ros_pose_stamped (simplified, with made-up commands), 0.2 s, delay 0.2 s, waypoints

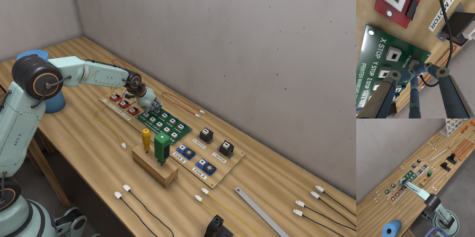R 641 7 911, 49 -3 -87, 87 3 49, 5, tips 0 1 144, 13 6 146, -16 5 146. Base. Camera 51 -660 1679, 55 48 -69, 68 -73 4
pose: {position: {x: 0.6415, y: 0.0075, z: 0.9107}, orientation: {x: 0.677, y: 0.690, z: 0.167, w: 0.195}}
gripper: {position: 0.0048}
thumb: {thumb_x: 0.0000, thumb_y: 0.0007, thumb_z: 0.1435}
index: {index_x: 0.0127, index_y: 0.0058, index_z: 0.1460}
middle: {middle_x: -0.0157, middle_y: 0.0052, middle_z: 0.1457}
base: {forward: 0.0000, left: 0.0000, turn_left: 0.000}

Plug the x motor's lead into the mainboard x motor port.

pose: {position: {x: 0.6415, y: 0.0075, z: 0.9027}, orientation: {x: 0.678, y: 0.685, z: 0.173, w: 0.203}}
gripper: {position: 0.0040}
thumb: {thumb_x: 0.0000, thumb_y: 0.0112, thumb_z: 0.1368}
index: {index_x: -0.0093, index_y: -0.0063, index_z: 0.1310}
middle: {middle_x: 0.0073, middle_y: -0.0037, middle_z: 0.1317}
base: {forward: 0.0005, left: 0.0000, turn_left: 0.000}
